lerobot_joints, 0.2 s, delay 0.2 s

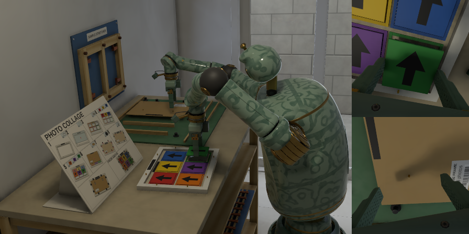R joints 121 67 -90 64 -138 130 -46, 554 -559 81, 0 0 -100, -6 -100 0, 94. L joints 152 -5 -120 101 -63 68 53, 427 -61 48, 0 0 -100, -15 -99 0, 79. Torso joints 161. Base. Camera 384 1579 791, 7 -94 -35, -100 -5 -6
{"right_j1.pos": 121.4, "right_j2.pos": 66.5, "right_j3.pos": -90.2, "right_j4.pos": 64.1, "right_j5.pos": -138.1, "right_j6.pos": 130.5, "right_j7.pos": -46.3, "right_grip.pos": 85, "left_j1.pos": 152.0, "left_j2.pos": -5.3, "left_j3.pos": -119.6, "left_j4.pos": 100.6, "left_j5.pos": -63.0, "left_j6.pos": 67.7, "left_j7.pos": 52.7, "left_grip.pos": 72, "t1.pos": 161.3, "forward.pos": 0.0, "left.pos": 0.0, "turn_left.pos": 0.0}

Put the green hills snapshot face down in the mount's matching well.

{"right_j1.pos": 121.2, "right_j2.pos": 66.3, "right_j3.pos": -90.1, "right_j4.pos": 64.0, "right_j5.pos": -138.0, "right_j6.pos": 130.3, "right_j7.pos": -46.1, "right_grip.pos": 85, "left_j1.pos": 151.9, "left_j2.pos": -5.2, "left_j3.pos": -119.6, "left_j4.pos": 100.6, "left_j5.pos": -63.0, "left_j6.pos": 67.7, "left_j7.pos": 52.6, "left_grip.pos": 66, "t1.pos": 161.3, "forward.pos": 0.0, "left.pos": 0.0, "turn_left.pos": 0.0}
